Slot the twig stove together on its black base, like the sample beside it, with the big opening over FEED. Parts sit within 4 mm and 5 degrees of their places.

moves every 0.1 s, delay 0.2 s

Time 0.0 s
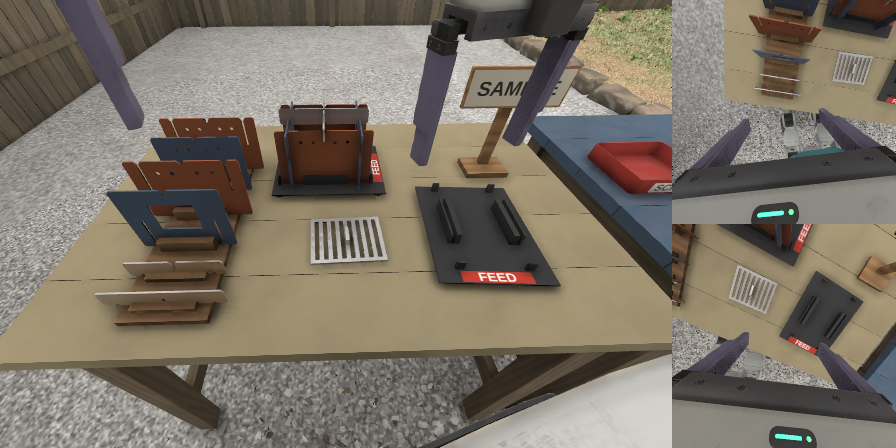C546 R541548330500600500595500532128e601485285 L440528303500600500595500532128e407474237 E481546

hold
R500498500 L500498500
R500493500e500493500 L500493500e500493500
R500486500e500485500 L500486500e500485500
R500480500e500480500 L500480500e500480500
R500475500e499478499 L500475500e501479500
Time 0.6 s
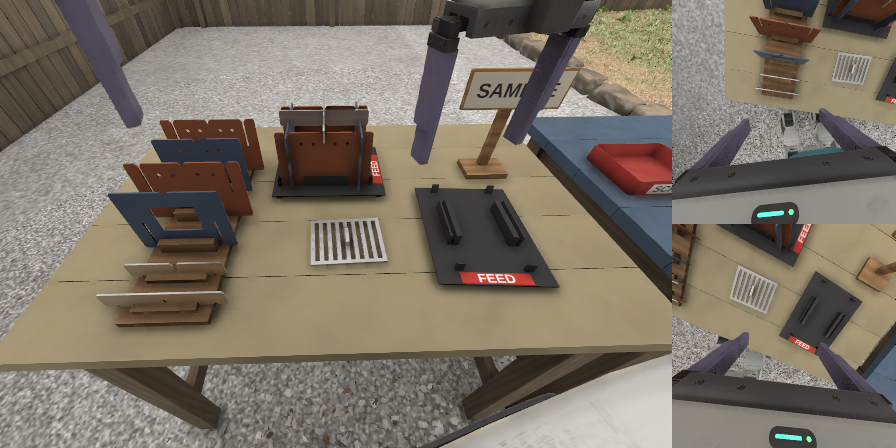C546 R541547330500600500595500532128e601484285 L440527303500600500595500532128e408474237 E481546

R500475500e499478499 L500475500e501479500
R500479500e500480500 L500478500e500479500
R500481500e500480501 L500481500e500480500
R500481500e500480500 L500481500e500480500
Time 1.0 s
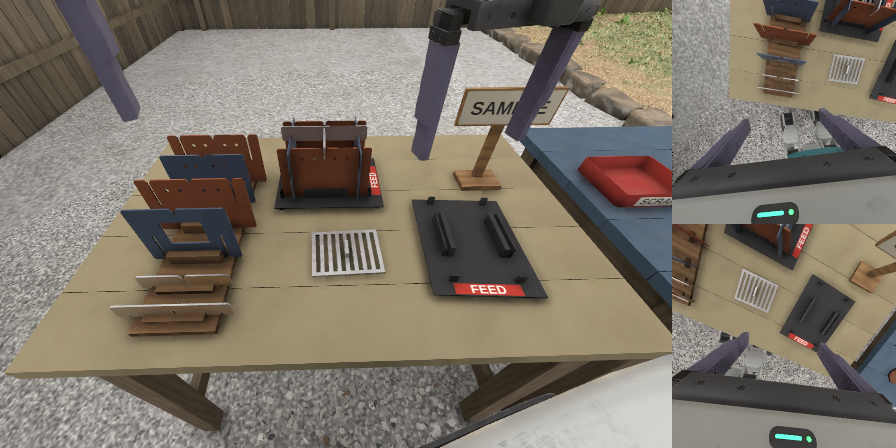C546 R541546330500600500595500532128e601484285 L440526303500600500595500532128e408473237 E481546

R500480500e500480500 L500481500e500480500
R500479500e500480500 L500479500e500480500
R500481500e500480500 L500480500e500480500
R500481500e500480500 L500481500e500480500
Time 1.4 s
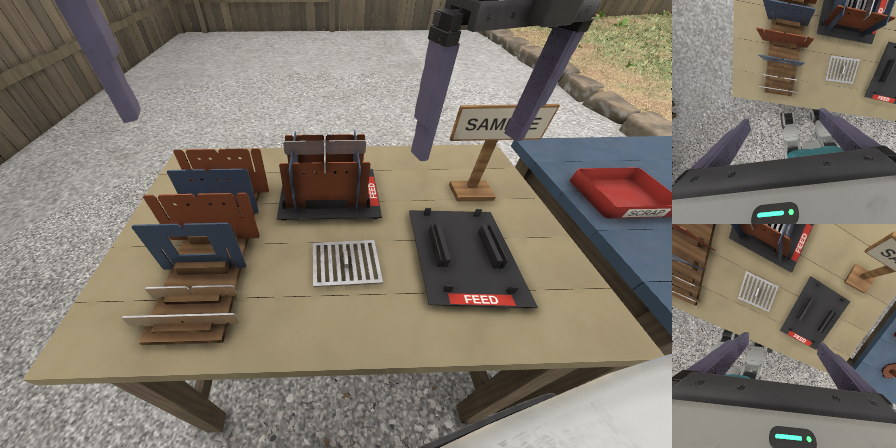C546 R541546330500600500595500532128e601484285 L440526303500600500595500532128e408473237 E481546

R500480500e500480500 L500481500e500480500
R500481500e500480500 L500481500e499480500
R500486500e501481501 L500486500e498481500
R500494500e501489501 L500493500e498488500
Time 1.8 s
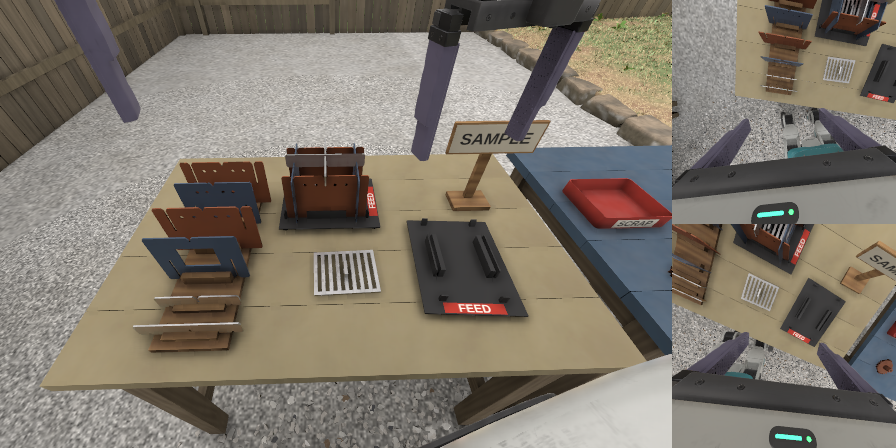C546 R541546330500600500595500532128e601484285 L440526303500600500595500532128e408473237 E481546

R500499500 L500499500
hold
hold
hold
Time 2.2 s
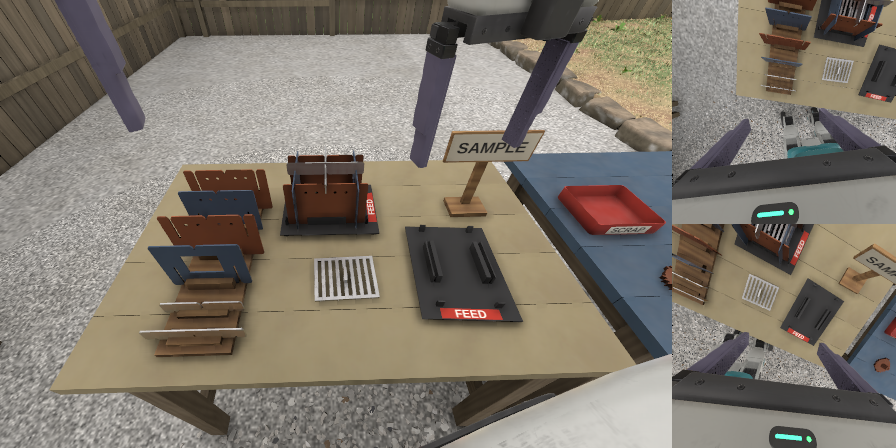C546 R541548330500600500595500532128e601485285 L440528303500600500595500532128e407474237 E481546

hold
B500500497
B500500488
B500500477
R501500500 B500500467
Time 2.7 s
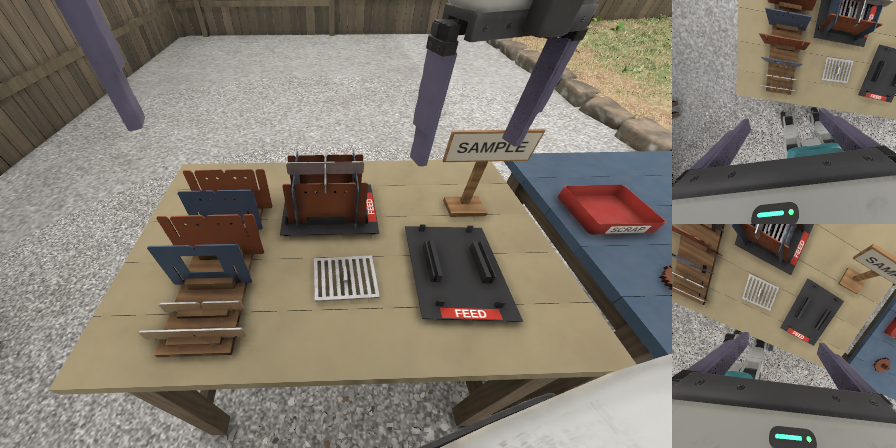C546 R541548330500600500595500532128e602484284 L440528303500600500595500532128e408474237 E481546

L501499501 B500500457
R501500500 B500500448
L501500500 B500500441
R501500499 B500500434
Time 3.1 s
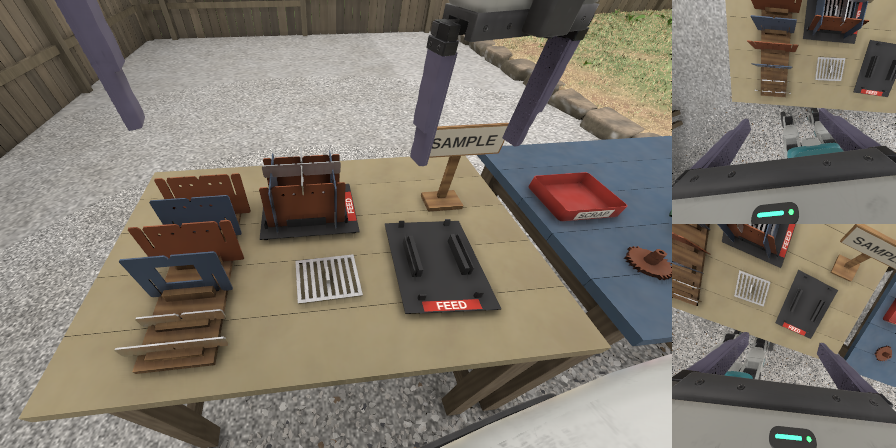C546 R541548330500600500595500532128e603485283 L441528303500600500595500532128e408474239 E481546

R501500499 L501500500 B500500429
B500500425
B500500422
B500500421
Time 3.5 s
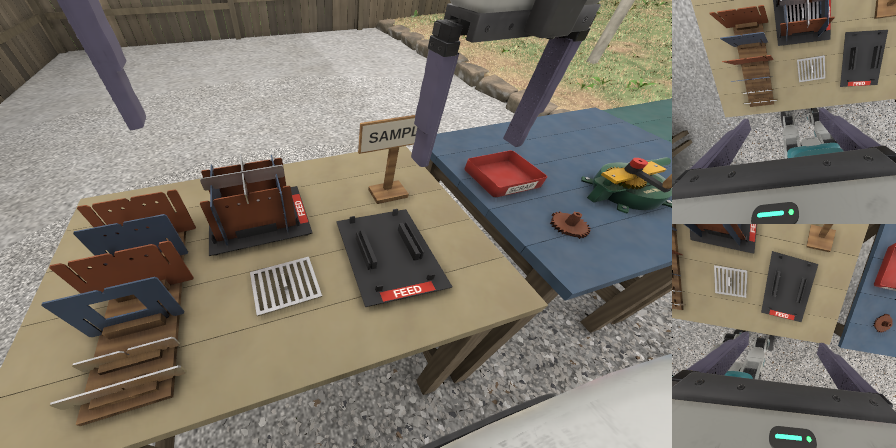C546 R542548330500600500595500532128e604485282 L441528303500600500595500532128e408474240 E481546

B500500422
B500500424
B500500428
B500500433
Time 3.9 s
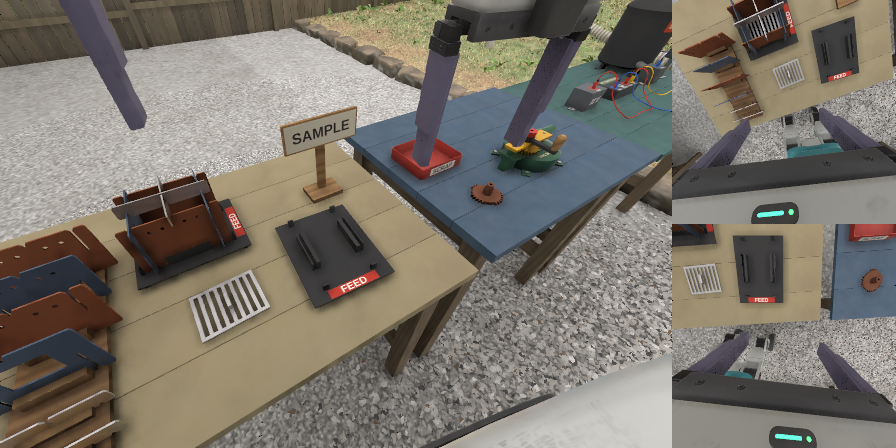C546 R542548330500600500595500532128e604485282 L441528303500600500595500532128e408474240 E481546

B500500439
B500500446
B500500455
L499500500 B500500464
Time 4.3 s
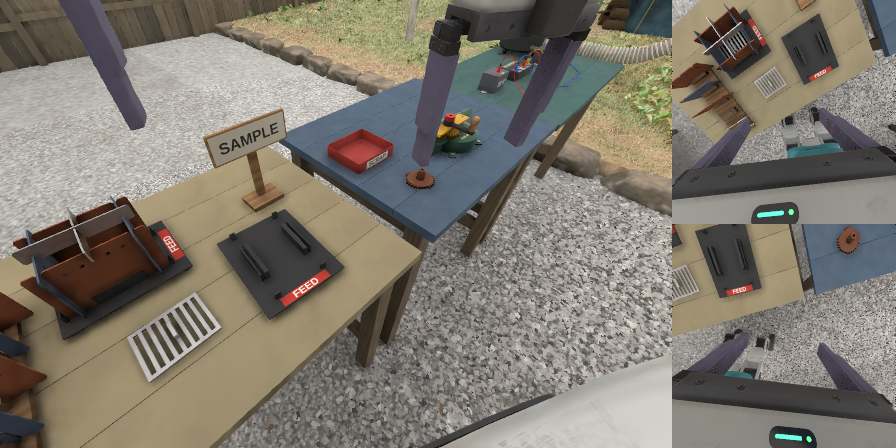C546 R542548330500600500595500532128e603485283 L441528303500600500595500532128e408474239 E481546

R499500500 B500500474
B500500485
R498500501 L499500499
hold
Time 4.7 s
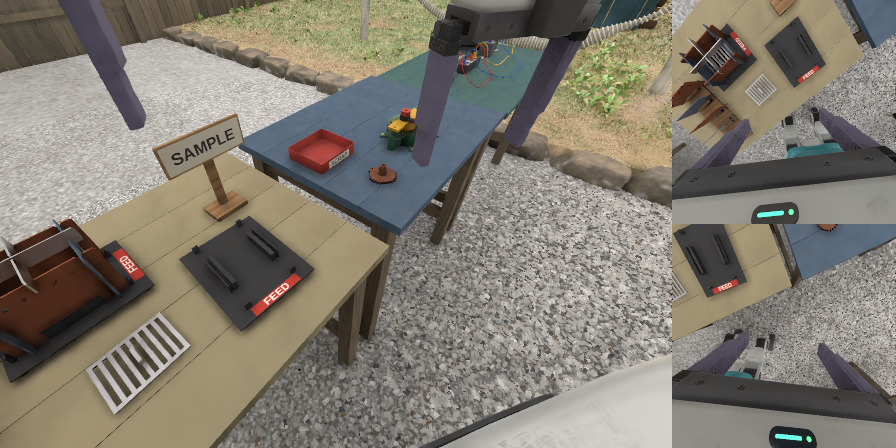C546 R541548330500600500595500532128e602485285 L441528303500600500595500532128e408474237 E481546

hold
hold
hold
E504500
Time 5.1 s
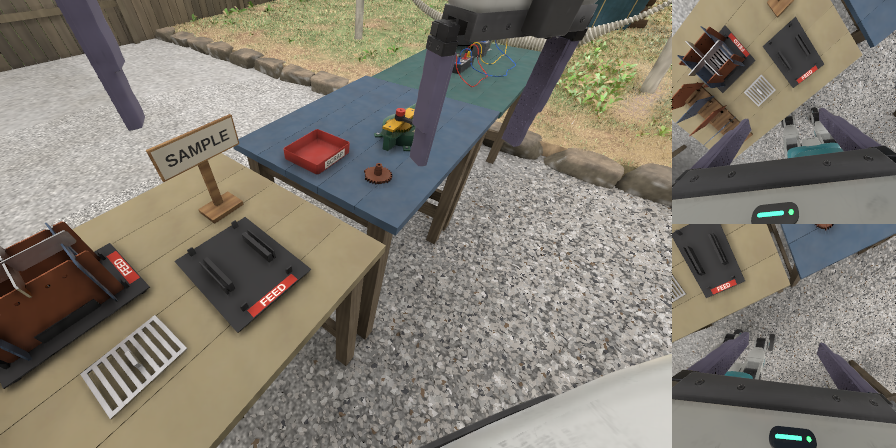C546 R541548330500600500595500532128e601484285 L441528303500600500595500532128e407474237 E481546

E524501
E555503
E587505
E605506
E603506
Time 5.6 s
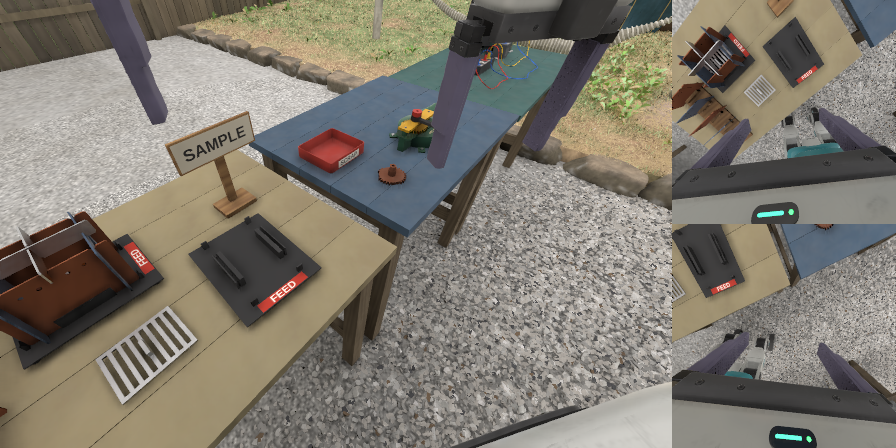C546 R554548324500600500598500519128e608484271 L451528310500600500598500519128e409474249 E489547

E581504
hold
hold
hold
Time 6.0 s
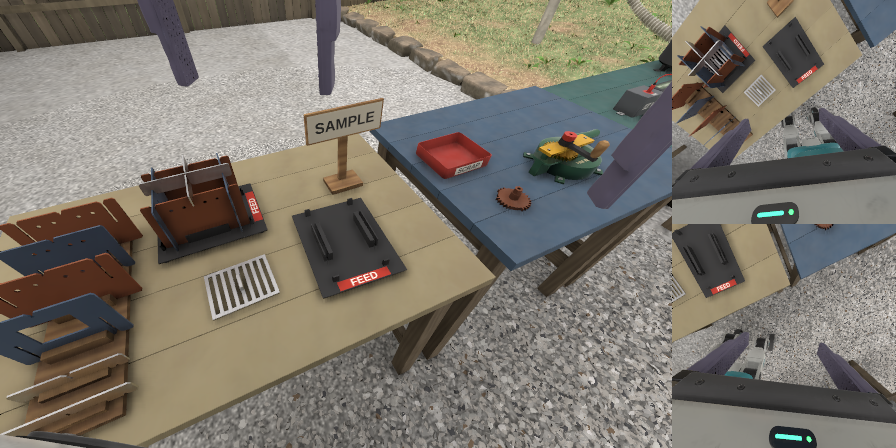C547 R587547294500600500598500478128e615484225 L487527323500600500598500478128e424473284 E512548

hold
hold
hold
hold
hold
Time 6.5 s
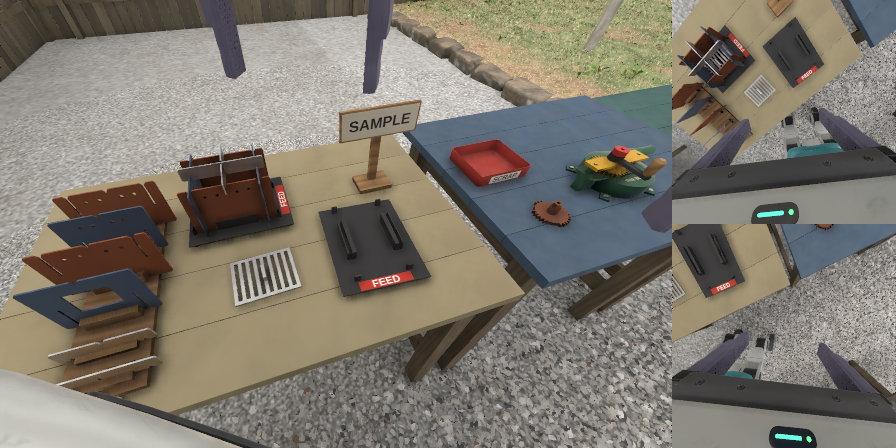C547 R590547290500600500596500474128e615484219 L491527324500600500597500474128e427473288 E515548

L498503501499499500500
L494509502498498500500e492510510
L489516503497496501500e486519518
L483522505497493501500e481526522
L479526507497490501500e476532524
L475529509498488500500e472539524
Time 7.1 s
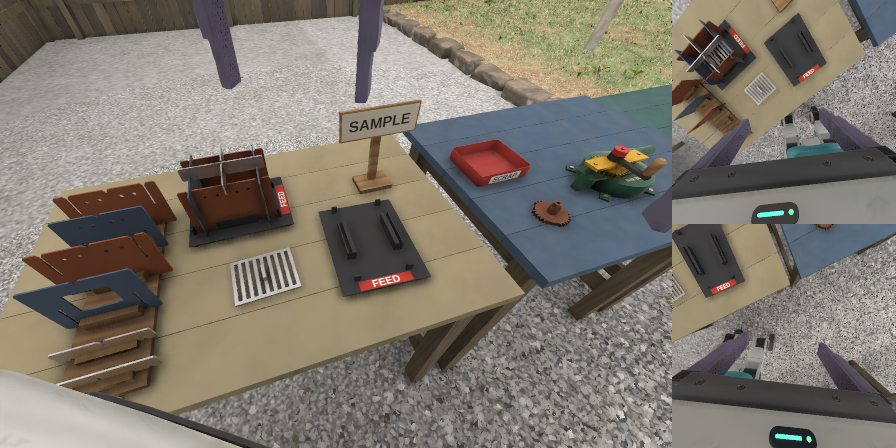C547 R590547290500600500596500474128e614484219 L488532325499600497598500478128e421480294 E515548

L471530512499485500500e470543521
L468529514500483500500e470545516
L467527514502482500500e470544510
L467525513503481501500e472540504
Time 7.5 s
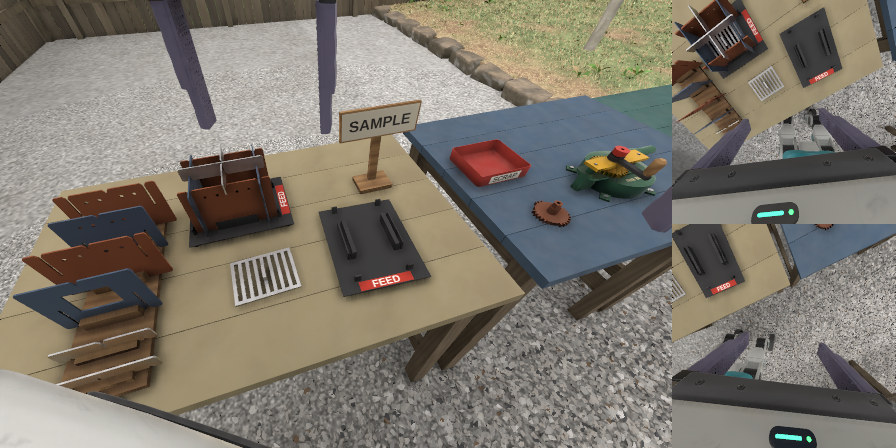C547 R590547290500600500596500474128e615484219 L476545329500600494600500499128e408499303 E515548

L469521511503482501500e477533500
L473516508502485501500e481526497
L481511506502489501500e487517497
L490506503501494501500e493509498
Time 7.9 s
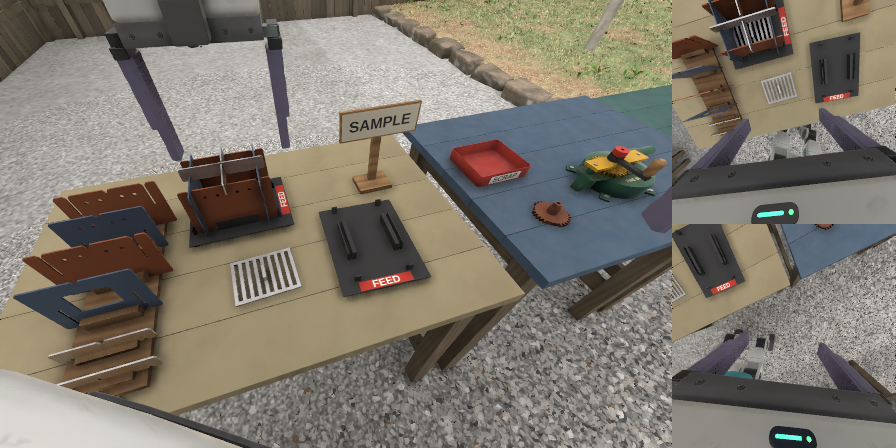C547 R590547290500600500596500474128e615484219 L462555335501600498597500526128e398514303 E515548

L497502501
hold
hold
hold
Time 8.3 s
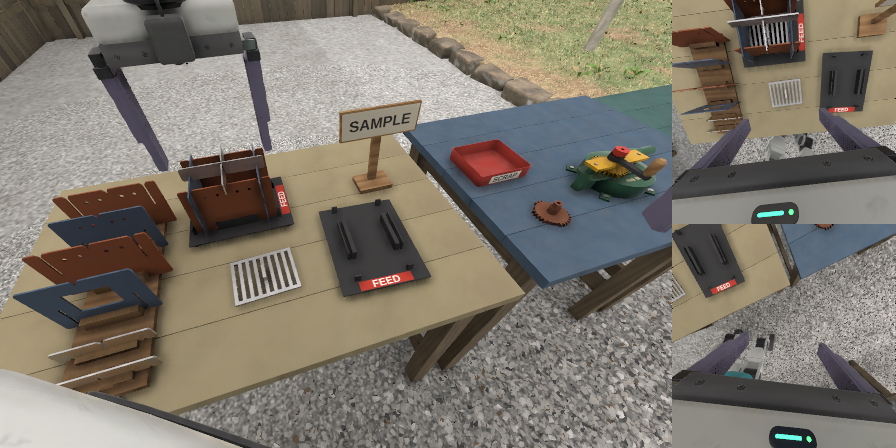C547 R590547290500600500596500474128e614484219 L458557336500600500594500534128e396516303 E515548

L500505500501500500460
L500513499501500500460e495501497
L500525499500500500460e494502496
L500535500e493508497
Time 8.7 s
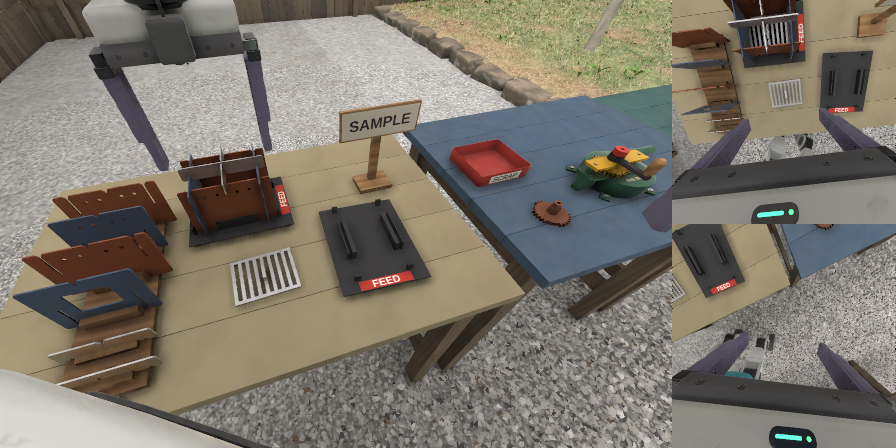C547 R590547290500600500596500474128e614484219 L458559336500600501594500534128e395516303 E515548

L500545501e492515498
L500551500500500499460
L500553500500500499460
L500553500500500500469
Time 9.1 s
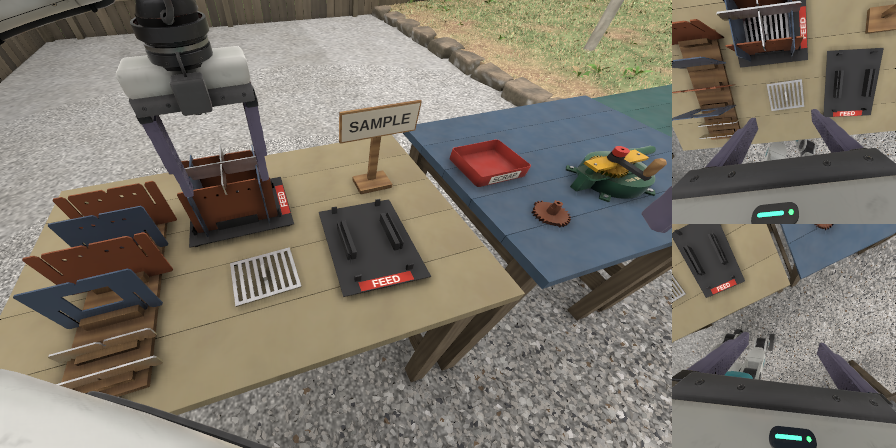C547 R590547290500600500596500474128e615484219 L458576336500600500594500534079e392522302 E515548

L500554500
L500553500
L499550500
L500546500
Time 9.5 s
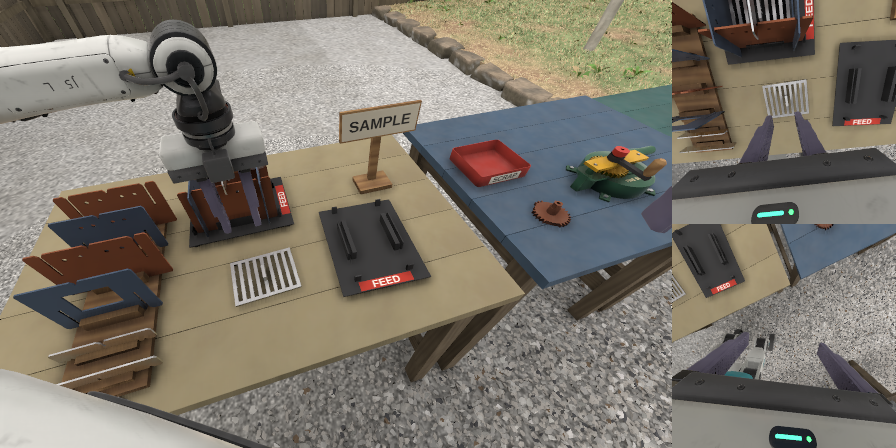C547 R590548290500600500596500474128e615484219 L458600336500600500594500534040e391531302 E515548

L500541500
L500535500
L500524500
L500513500
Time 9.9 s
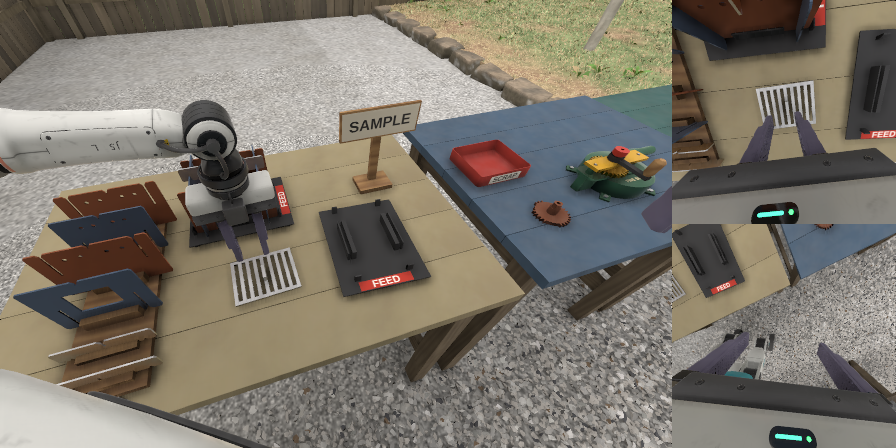C547 R590548290500600500596500474128e615484219 L458619336500600500594500534040e392538303 E515548

L500505500
L500502500
hold
hold
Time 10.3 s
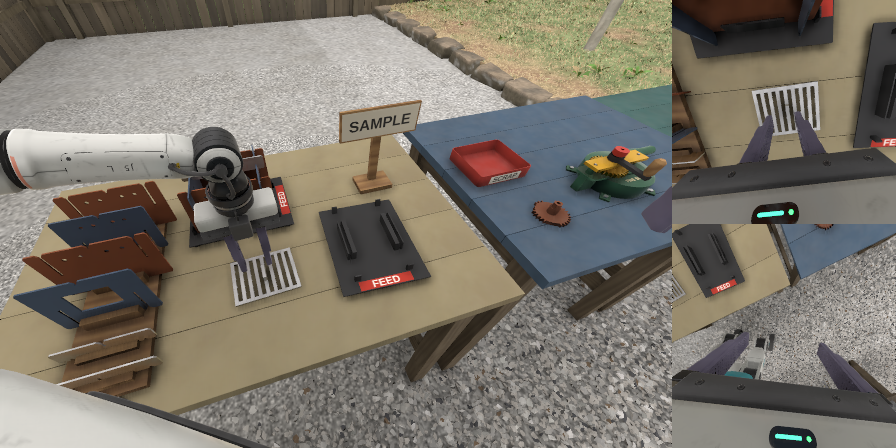C547 R590548290500600500596500474128e615484219 L458625336500600500594500534040e393539303 E515548

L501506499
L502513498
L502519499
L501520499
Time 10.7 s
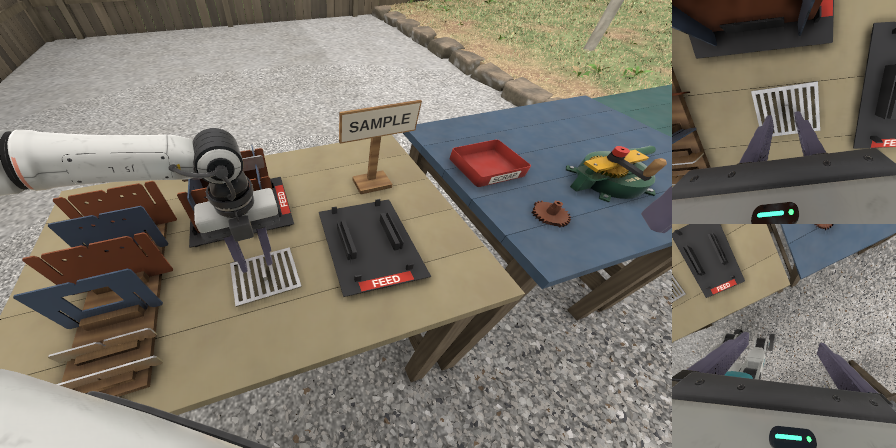C547 R590548290500600500596500474128e615484220 L458627336500600500594500534040e393541304 E515548

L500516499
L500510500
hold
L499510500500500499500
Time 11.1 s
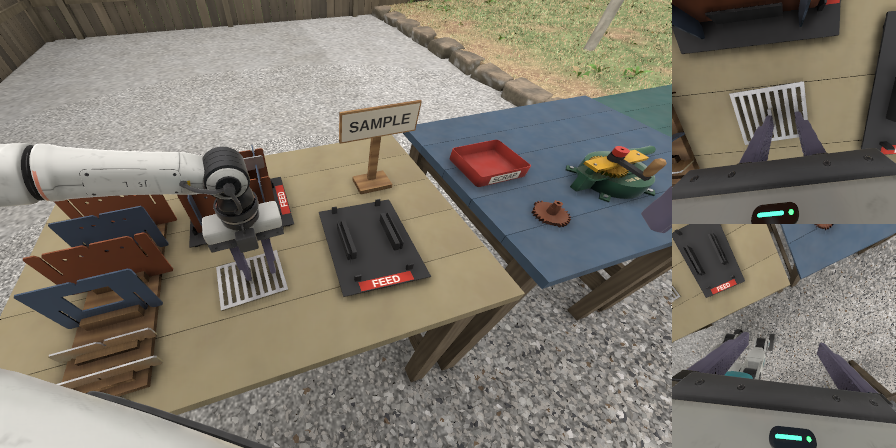C547 R590548290500600500596500474128e614484220 L459632336500600500594500534040e394543305 E515548

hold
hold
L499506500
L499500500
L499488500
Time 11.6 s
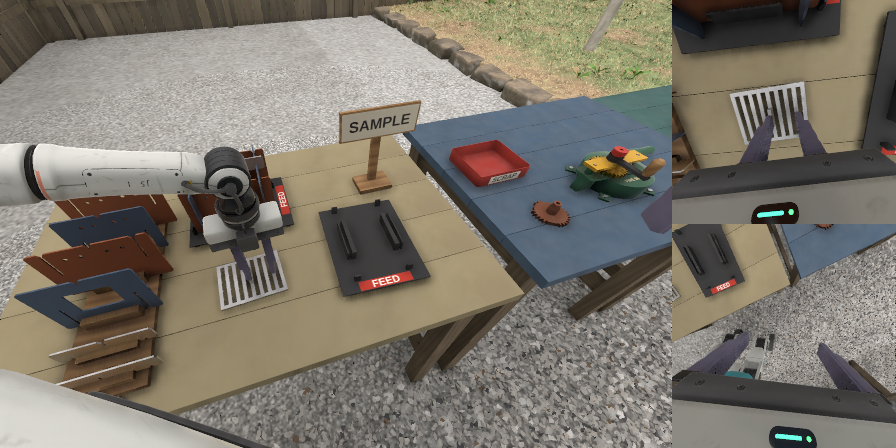C547 R590548290500600500596500474128e614484220 L459632336499600500594501534040e394543305 E515548

L499475500
L490469498
L482473496500499500500
L482490496
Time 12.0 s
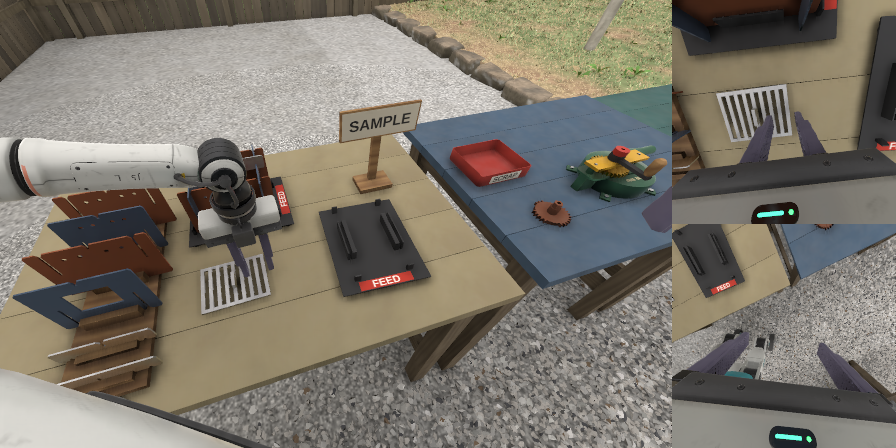C547 R590547290500600500596500474128e614484219 L457625335500600500594500533040e391539302 E515548

L487508497500499500500
L493513499
L498510500e501499501
hold
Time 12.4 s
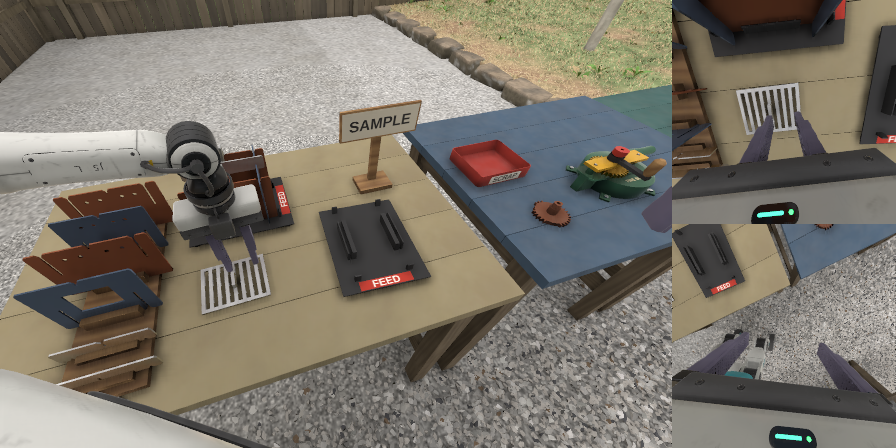C547 R590547290500600500596500474128e615484219 L451623334500600501594500535040e386539298 E515548

hold
hold
L500496500
L498491499
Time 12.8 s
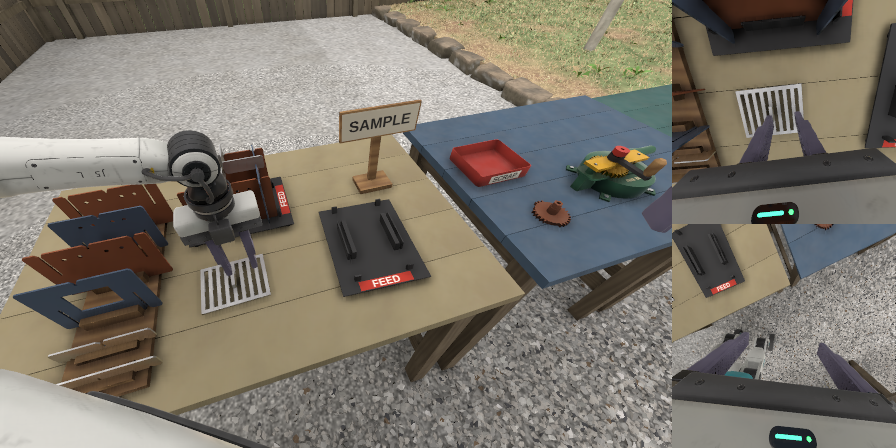C547 R590547290500600500596500474128e614484219 L451624334500600500594500535040e387538298 E515548

L489488497500501500500
L481489494500502500500
L481499494500502500500
L485510496
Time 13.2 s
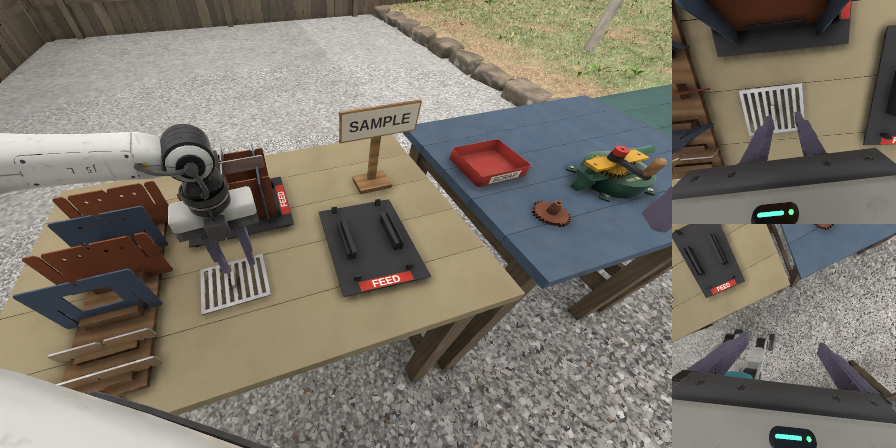C547 R590547290500600500596500474128e614484219 L447620333500600501594500534040e383537294 E515548

L492513497499501500500
L497510499
hold
hold
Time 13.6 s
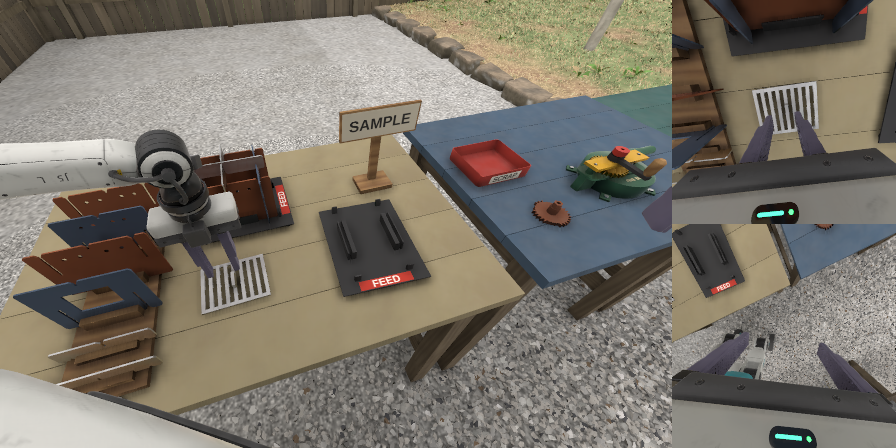C547 R590547290500600500596500474128e615484219 L442624331500600500595500532040e381538292 E515548

hold
L501507500
L501514499
L501519499500500501500
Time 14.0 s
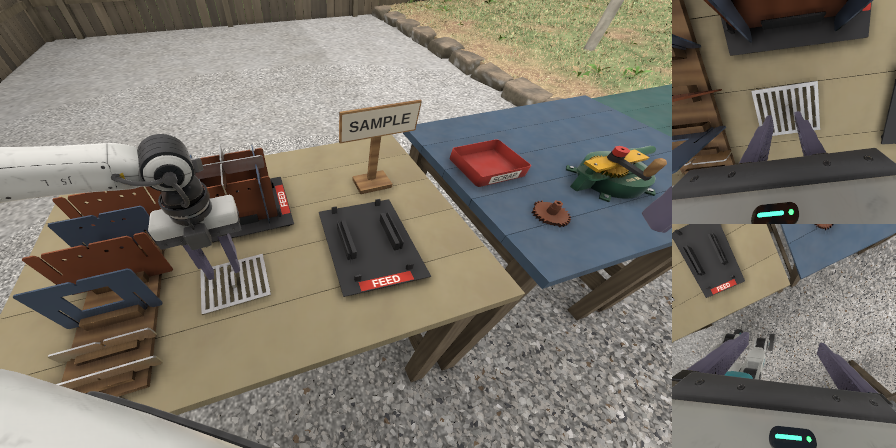C547 R590547290500600500596500474128e615484219 L442625331500600500595500532040e381538292 E515548

L501520499
L500516499
L500510500
L500505500
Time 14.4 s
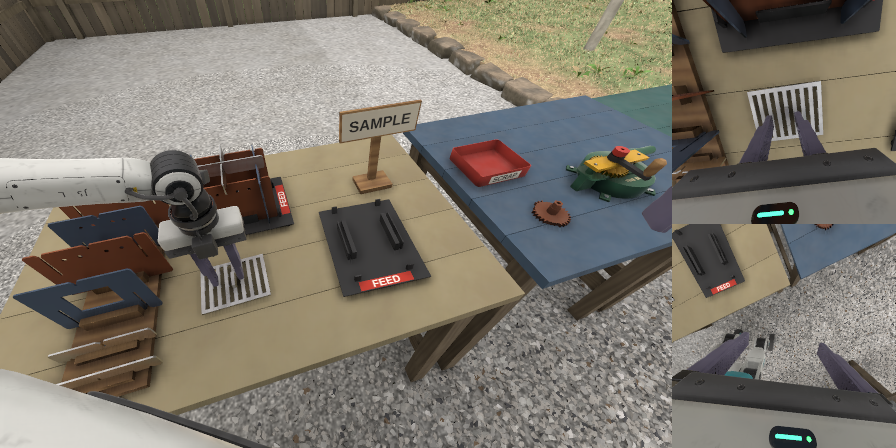C547 R590547290500600500596500474128e614484219 L443633331499600500595501532040e383541294 E515548

hold
hold
hold
L500500500500500500460
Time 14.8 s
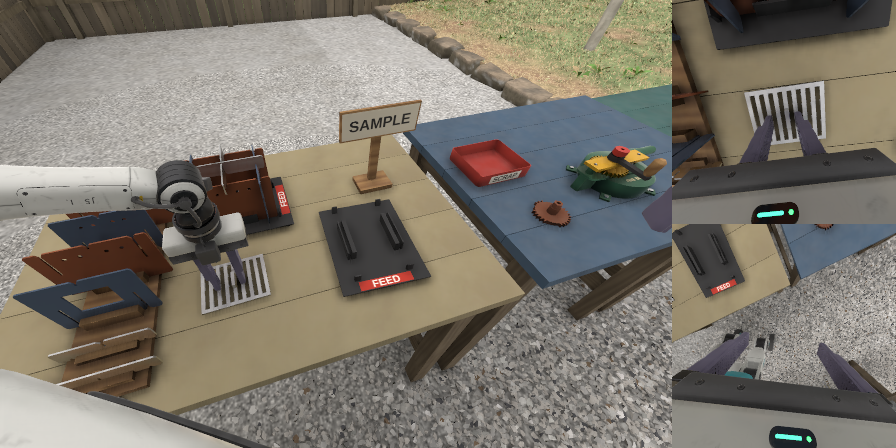C547 R590547290500600500596500474128e615484219 L443635331499600500595500532040e383541294 E515548

hold
hold
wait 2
L499500500
L499497500
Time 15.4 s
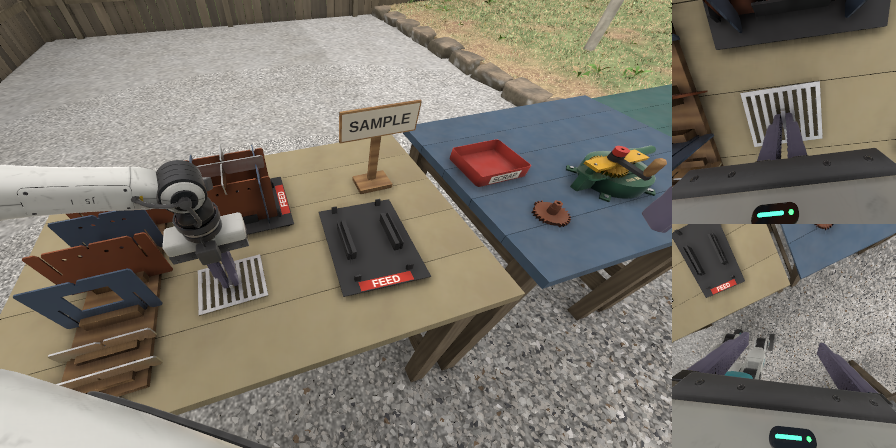C547 R590547290500600500596500474128e614484219 L443635331499600500595500532008e383541294 E515548

L500491500
L503480502501499500500
L506469503501497500500
L513463505500493500500
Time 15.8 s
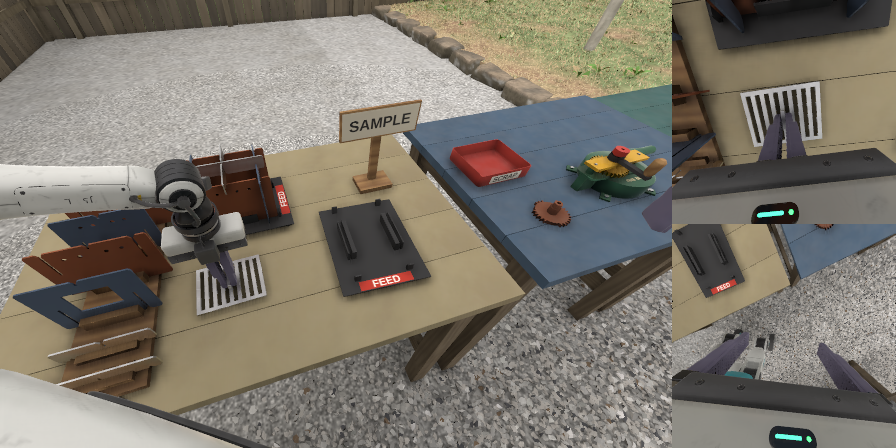C547 R590547290500600500596500474128e615484219 L443632331499600500595501532008e382540293 E515548

L523464509500487500500
L530472512500483500500e520489521
L533481513500482499500
L533488513500482499500
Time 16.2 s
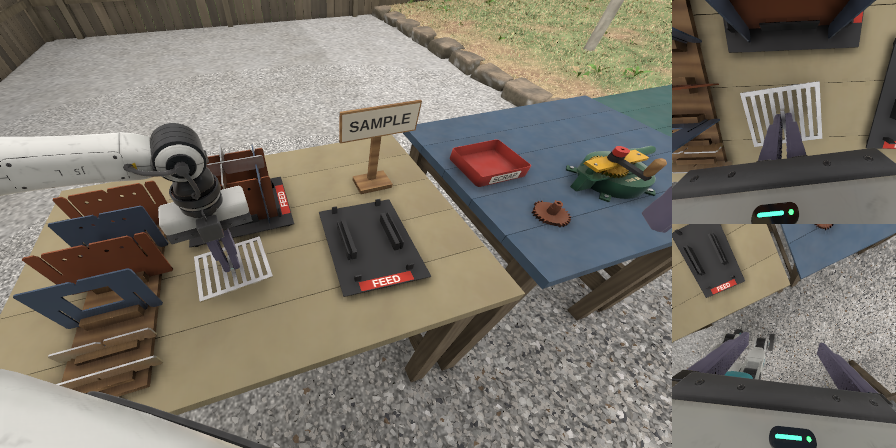C547 R590547290500600500596500474128e615484219 L450618334499600500589500546008e387536299 E515548

L533493513500482500500
L533496513501481500500
L533497513501481500500
L532498513501482500500
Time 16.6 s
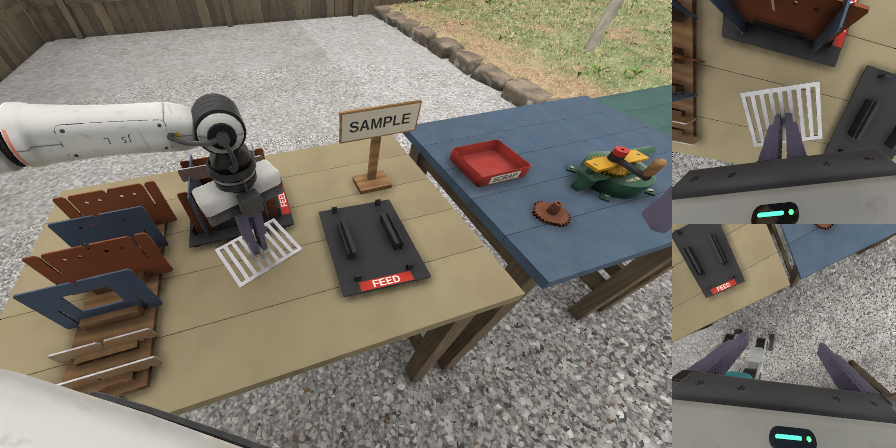C547 R590547290500600500596500474128e615484219 L464614339499600500573501569008e400536308 E515548

L532499512500482499500
L532499512500482499500
L533498513501482500500
L533498513501482500500
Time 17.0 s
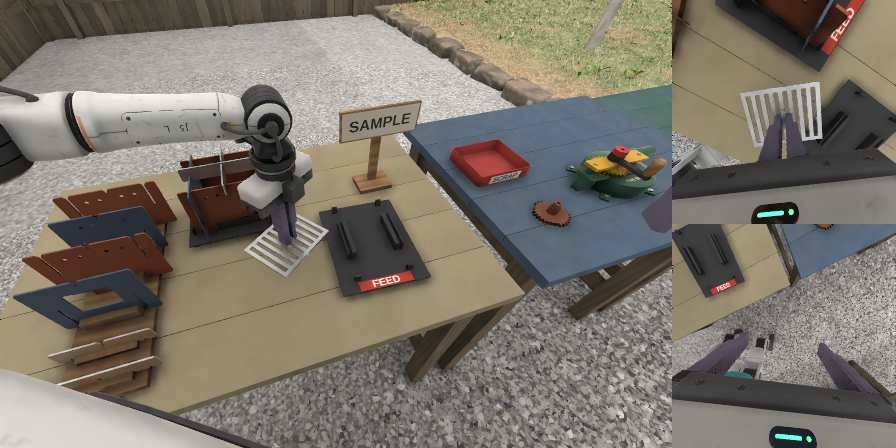C547 R590548290500600500596500474128e615484219 L479614345499600499550501586008e413537315 E515548

L533499513501482499500
L532499513501481499500
L532498513501481500500
L532498512500482500500
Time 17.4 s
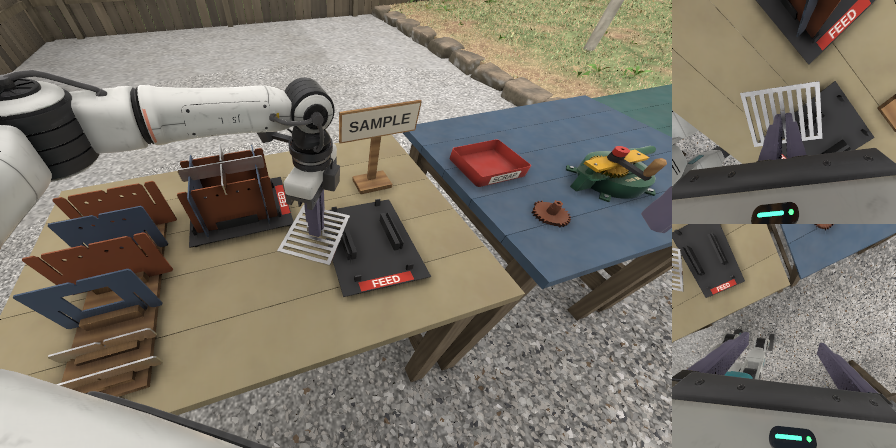C547 R590548290500600500596500474128e614484219 L493614351500600500524500597008e428538318 E515548

L533498512500482500500
L532500513501482500500
L531502512501483500500
L526509510501486499500
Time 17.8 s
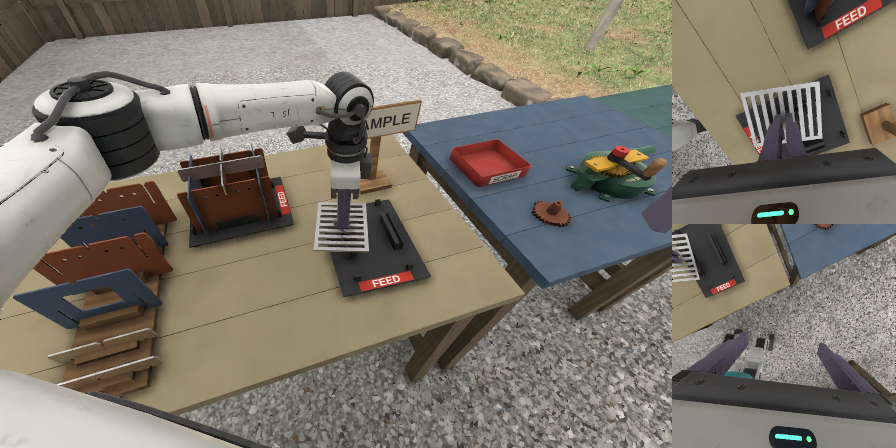C547 R590547290500600500596500474128e614484219 L507613356499600499496501600008e445539319 E515548

L518517507501490499500
L509520505501494500500
L503515502
L500508500
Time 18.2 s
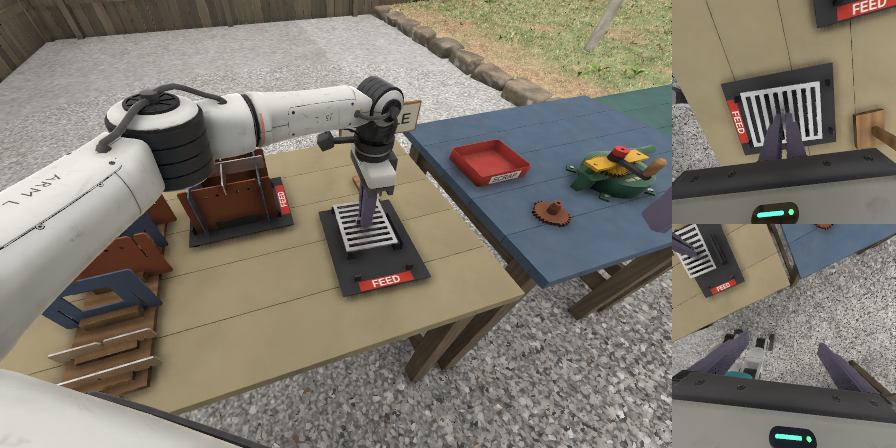C547 R590548290500600500596500474128e614484219 L517619360500600500476500597008e457543317 E515548

hold
L500499500
hold
hold
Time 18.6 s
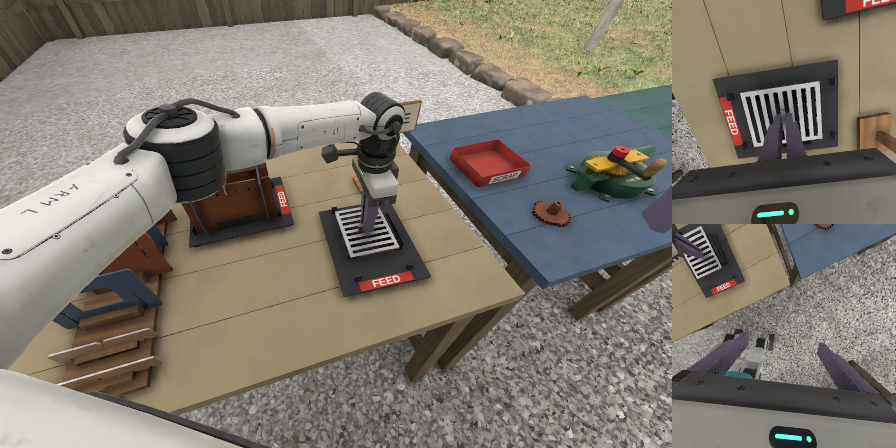C547 R590548290500600500596500474128e615484219 L518623360500600500476500597008e457544317 E515548

L503498500
L505499501
L506499501
L505499502
L504498501
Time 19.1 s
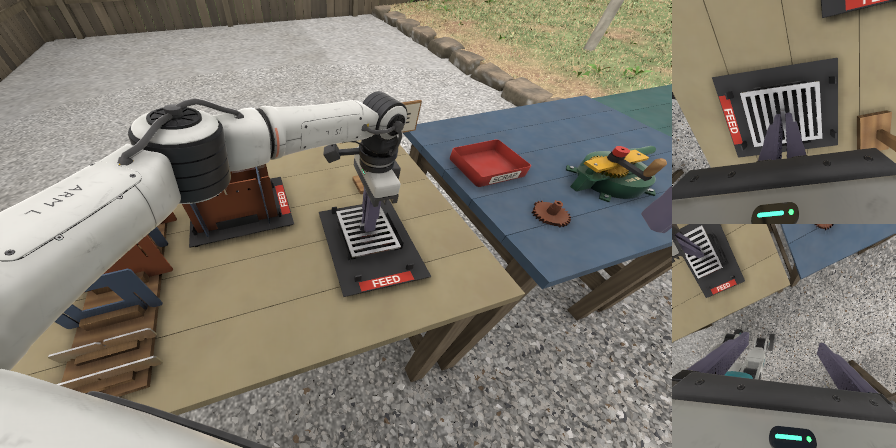C547 R590548290500600500596500474128e615484219 L519623360500600500476500597008e460544316 E515548

hold
hold
hold
L499499500499500500500
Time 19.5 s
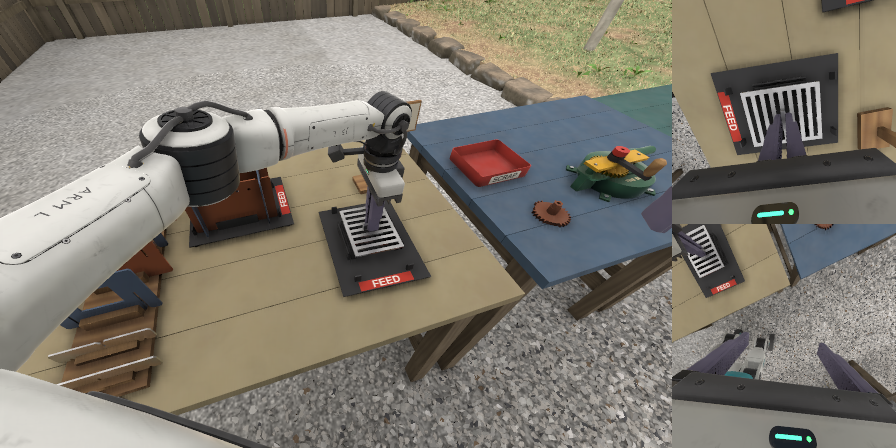C547 R590548290500600500596500474128e615484219 L520623361500600500476500597008e461544316 E515548

hold
L500500500
L500502500
L500504500
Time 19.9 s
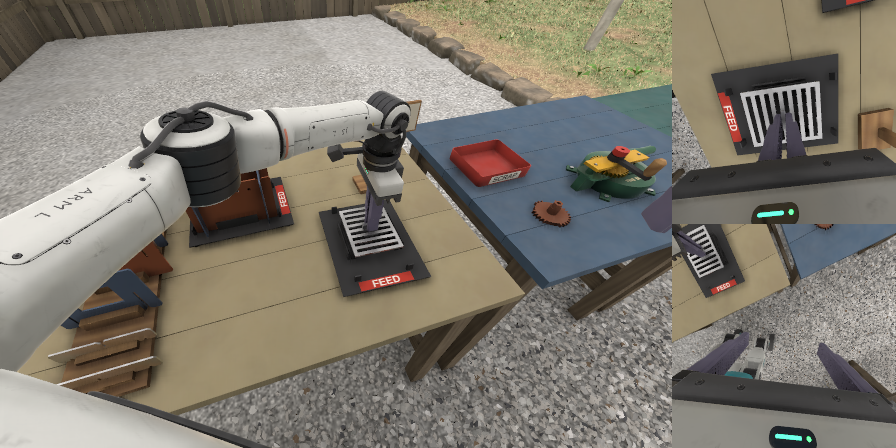C547 R590548290500600500596500474128e615484219 L520623361500600499476501597008e462544316 E515548

L500505500
L500503500
hold
hold
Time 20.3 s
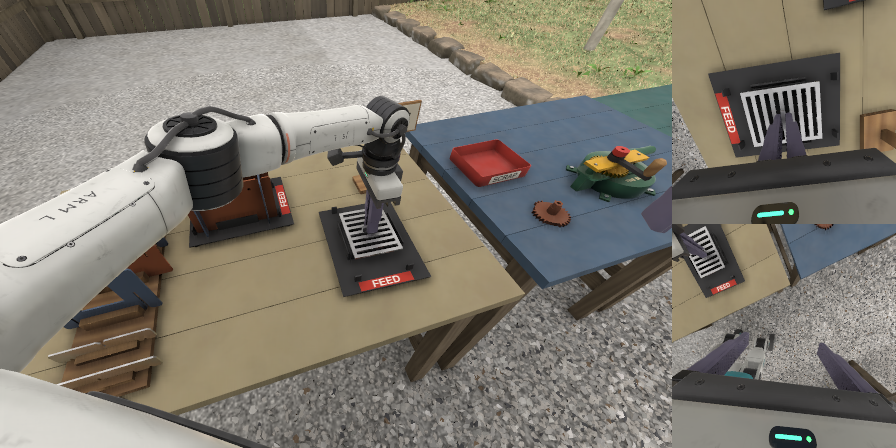C547 R590548290500600500596500474128e615484219 L520625361500600499476501597008e462545315 E515548

L500499500
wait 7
L500500500500500500532
hold
hold
hold
hold
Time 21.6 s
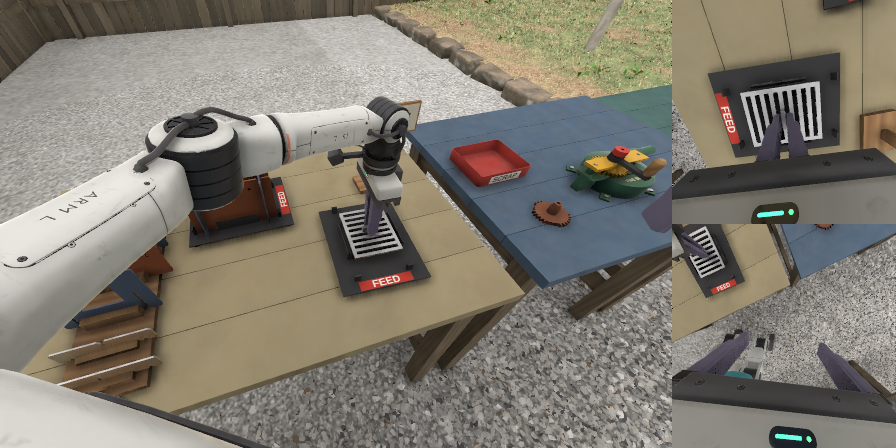C547 R590548290500600500596500474128e615484220 L520625361500600499476501597033e462545315 E515548

hold
L500499500
L500495500
L500488499
L499475500
